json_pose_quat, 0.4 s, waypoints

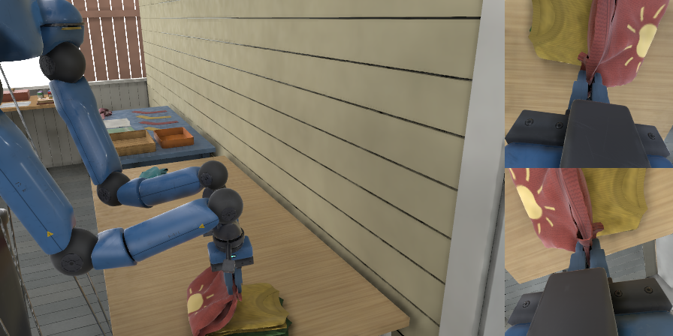R 524 -99 147, 3 14 -99, 98 20 6, 10. L 494 39 146, 8 -10 -99, -97 -21 -6, 9. Base. Camera 579 -1005 753, 0 95 -33, 100 -1 -3
{"right": {"position": [0.524, -0.099, 0.147], "rotation": [0.031, -0.627, -0.775, -0.066], "gripper": 0.010}, "left": {"position": [0.494, 0.039, 0.146], "rotation": [0.014, 0.776, -0.627, 0.065], "gripper": 0.009}, "base": [0.000, 0.000, 0.000]}

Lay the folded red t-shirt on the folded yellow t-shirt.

{"right": {"position": [0.555, -0.089, 0.117], "rotation": [0.047, -0.627, -0.776, -0.039], "gripper": 0.002}, "left": {"position": [0.524, 0.049, 0.116], "rotation": [0.016, 0.777, -0.626, 0.064], "gripper": 0.003}, "base": [0.000, 0.001, 0.000]}
